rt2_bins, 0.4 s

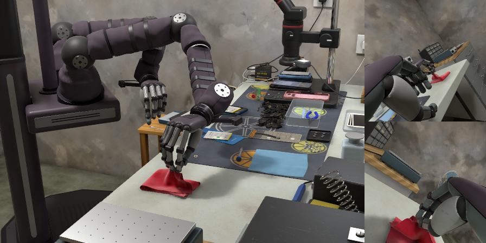R 196 -775 59, -48 -34 -81, -66 -47 59, 0, tips 14 38 140, 21 44 141, 3 46 142, -13 42 136, -28 45 121. L 225 -434 75, -17 -65 -74, 9 74 -67, 30, tips 15 -20 140, 21 -65 141, 4 -65 141, -13 -65 136, -27 -68 121. Camera -153 -1778 564, 32 88 -34, 94 -35 -3

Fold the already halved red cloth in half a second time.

0 127 128 127 128 128 128 255 128 128 128 128 128 128 128 128 128 128 128 128 128 128 128 128 128 128 128 128 128 189 128 128 128 128 128 128 128 128 128 128 128 128 128 128 128
